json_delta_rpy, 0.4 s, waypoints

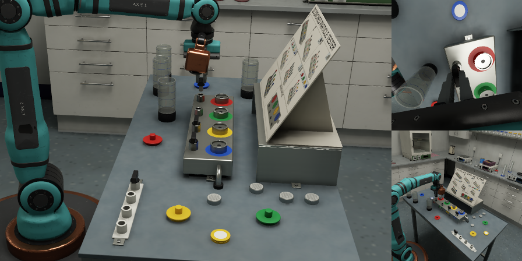R 410 392 135, 0 0 -100, 85 53 0, 11. Base. Camera 1331 -956 753, -51 74 -44, 81 58 2

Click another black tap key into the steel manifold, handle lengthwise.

{"arm": {"position": {"x": 0.8, "y": -1.5, "z": -14.5}, "rotation": {"roll": 0.1, "pitch": -0.1, "yaw": 0.0}, "grip": 0.00}}
